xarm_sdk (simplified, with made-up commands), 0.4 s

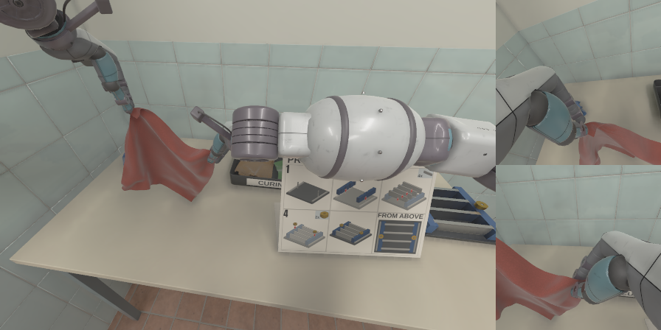R 640 149 250, 12 57 -81, 99 -16 4, 0, tips 22 52 154, 30 66 156, 6 62 154. L 649 355 394, 7 -14 -99, -90 -44 0, 0, tips 23 -45 154, 26 -64 155, 9 -56 78. Base. Head 6 40. Camera 211 8 588, 76 7 -64, 10 -100 0
right.set_servo_cartesian([640.0, 148.9, 249.7, 177.4, -35.6, 82.5])
right.set_gripper_position(0)
right.move_thumb(21.6, 51.8, 153.7)
right.move_index(30.2, 66.3, 155.8)
right.move_middle(5.6, 61.9, 153.9)
left.set_servo_cartesian([649.1, 354.7, 394.5, 179.9, -8.6, -63.6])
left.set_gripper_position(0)
left.move_thumb(22.5, -44.6, 153.7)
left.move_index(25.9, -63.7, 155.0)
left.move_middle(8.7, -56.3, 78.2)
base.move(0.0, 0.0, 0.0)
head.move(5.6, 40.1)

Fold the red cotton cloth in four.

right.set_servo_cartesian([616.6, 139.2, 276.8, 178.2, -22.4, 84.7])
right.move_thumb(24.6, 80.5, 141.5)
right.move_index(28.7, 45.1, 146.9)
right.move_middle(6.8, 55.0, 150.2)
left.set_servo_cartesian([623.7, 376.2, 362.7, 180.0, -8.8, -73.3])
left.move_thumb(24.5, -73.3, 142.6)
left.move_index(30.1, -35.8, 141.9)
left.move_middle(8.7, -56.4, 78.2)
base.move(0.1, 0.0, 0.0)
